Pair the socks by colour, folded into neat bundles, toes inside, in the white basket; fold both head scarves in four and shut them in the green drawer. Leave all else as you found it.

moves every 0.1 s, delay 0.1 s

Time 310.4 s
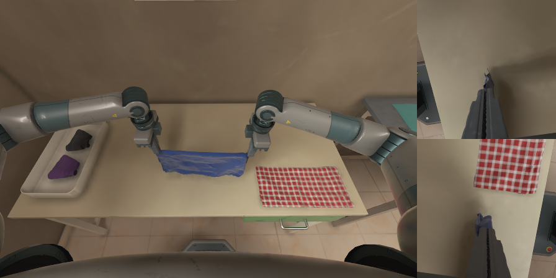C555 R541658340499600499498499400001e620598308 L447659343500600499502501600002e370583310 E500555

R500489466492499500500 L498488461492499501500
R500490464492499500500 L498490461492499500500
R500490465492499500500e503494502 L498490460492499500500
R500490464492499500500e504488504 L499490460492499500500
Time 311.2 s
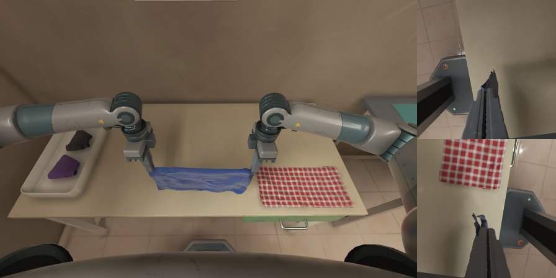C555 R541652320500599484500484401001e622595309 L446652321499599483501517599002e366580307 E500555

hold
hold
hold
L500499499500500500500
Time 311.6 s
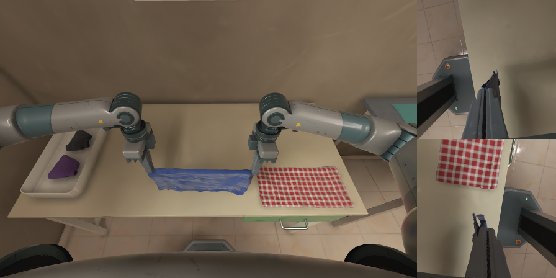C555 R541652320499598483500483402001e622594309 L446652320499598482501518598002e365580307 E500555

hold
hold
hold
hold
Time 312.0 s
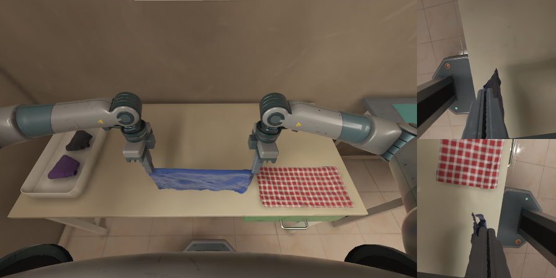C555 R541652320499598483500483402001e622594309 L446652320500598482501518598002e365580307 E500555

hold
hold
hold
hold
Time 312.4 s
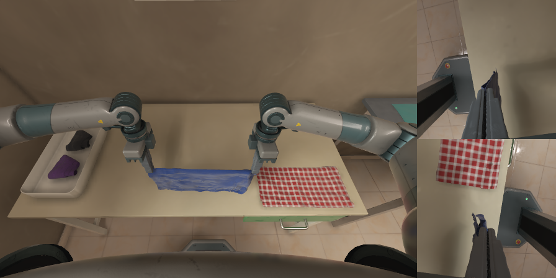C555 R541652320499598483500483402001e622594309 L446652320500598482501518598002e365580307 E500555

hold
hold
hold
hold
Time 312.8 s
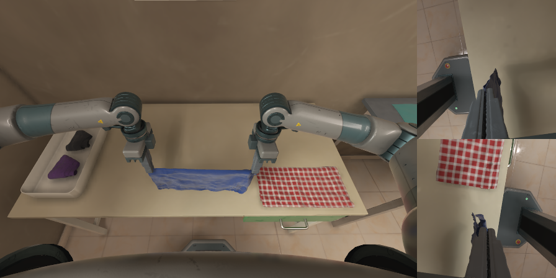C555 R541652320499598483500483402001e622594309 L446652320500598482501518598002e365580307 E500555

hold
hold
hold
hold
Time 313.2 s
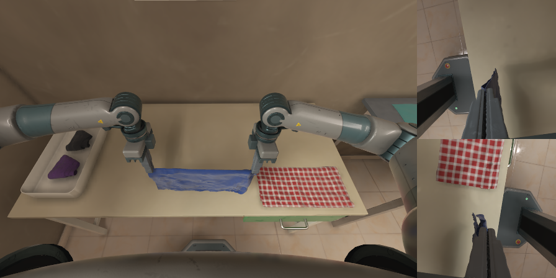C555 R541652320499598483500483402001e622594309 L446652320500598482501518598002e365580307 E500555

hold
hold
R500501488499500500500 L500501488498500500500
R500503478497500500500 L500504478497500500500
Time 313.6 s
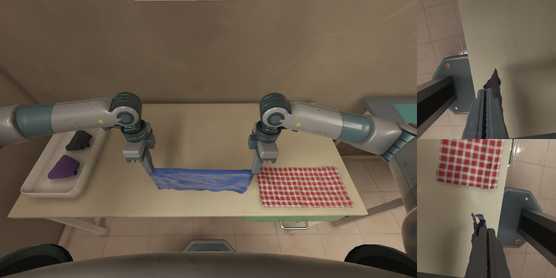C555 R541652320499598483500483402001e622594309 L446652320500598482501518598002e365580307 E500555

R500505469496500500500 L499505469496500500500
R500506467496500499500 L499506466496500500500
R500506466495500499500 L499506465495500500500
R500506466495500500500 L500507466495500500500
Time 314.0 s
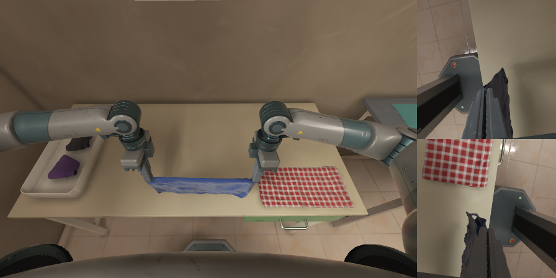C555 R541654311500598479499479402001e623596307 L446654311500598478501522598002e364582305 E500555

R500506466495500500500 L500506466495500500500
R500508467495500500500 L500507466495500500500
R500513469495500500500 L500513469495499500500
R500520473495500500500 L500520473495500500500
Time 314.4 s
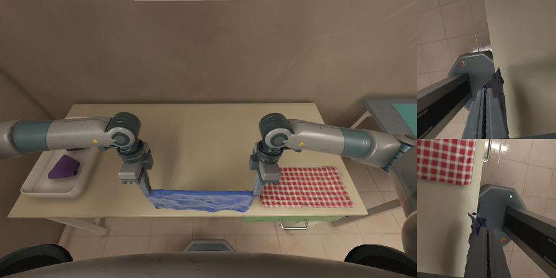C555 R541656300500596474499474404001e624600304 L446656301500596473501527596002e363585302 E500555

R501525475496500500500 L500525475496500500500e500513493
R501528476496499500500 L500528477496500500500
R501529477496499500500 L500528477496500500500
R500527480496500500500 L500527480496500500500
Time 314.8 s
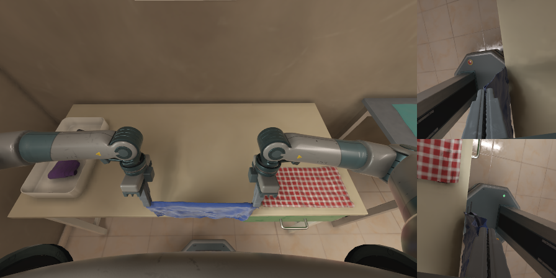C555 R541664293500595469500469405001e624605300 L446664293500595468501532595002e363589300 E500555

R500520495496500500500 L500520494497500500500
R500513512 L500513512498500500500
R501507526498500500500 L500507526498500500500
R501504533498500500500 L500505533498500500500
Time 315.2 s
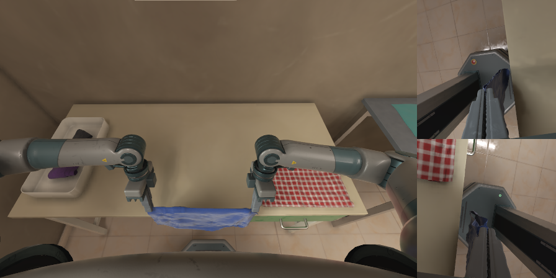C555 R541671292500594465500465406001e624608298 L446671293500594465500535594002e364593299 E500555

R501503534498500500500 L500504534498500500500
R500504533498500500500 L500504534498500500500
R500508530498500500500 L500507531498500500500
R500512528497500500500 L500511528497500500500
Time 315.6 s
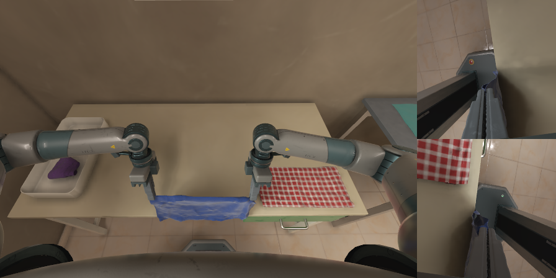C555 R541673303500593462500462407001e622607300 L446673303500593462501538593002e366593301 E500555

R501515526497500500500 L500515526497500501500
R501516526496500500500 L500517525497500501500
R501517525496500500500 L500517525497500500500
R501518525497500500500 L500518525496500500500
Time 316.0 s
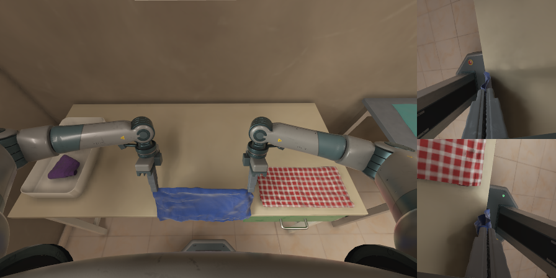C555 R541677312500591458500458409001e618607303 L446677312500591458500542591002e371594305 E500555

R501520524497500500500 L500520524496500500500
R501523524497500500500 L500523524496500500500
R500525525496500500500 L500525524497500500500
R501526525496500499500 L500526525497500500500
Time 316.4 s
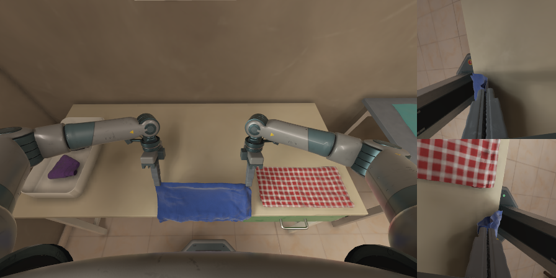C555 R541684320499589454500454411001e613608306 L446684320500589454500546589002e376597308 E500555

R500526525497500499500 L500526525497500500500
R501526525497500500500 L500526525497500501500
R501524524497500500500 L500524523497500501500
R501523523 L500523522497500501500
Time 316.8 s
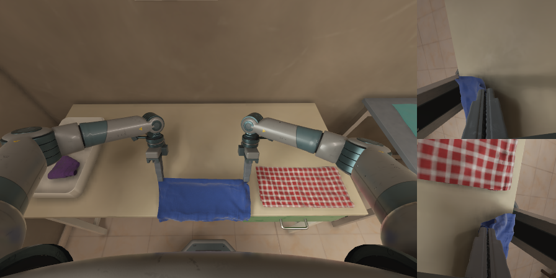C555 R541693328499587450499450413001e606611309 L446693329500587450500550587002e384601311 E500555

R500521522498500500500 L500521522498500500500
R500521522498500500500 L500521522498500500500
R500520522498500500500 L499520522498500500500
R501520522498499499500 L500520522498501500500
